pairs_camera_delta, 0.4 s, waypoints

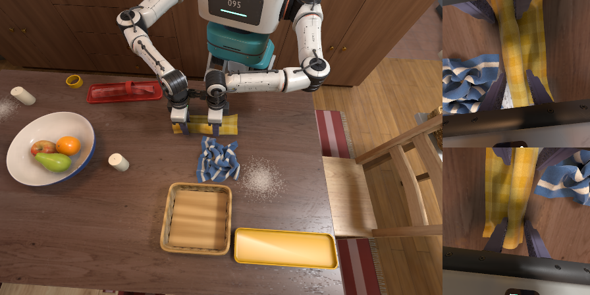R -144 -84 850, -2 43 90, -6 90 -43, 38. L -20 -81 849, -1 43 90, 6 -90 43, 46. Base. Camera 754, 2 -43 -90

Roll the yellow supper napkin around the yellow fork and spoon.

R: position x=+0 y=-21 z=-29 grip=-3 | L: position x=+4 y=-19 z=-27 grip=-3 | base forward=+0 left=+0 turn_left=+0.0
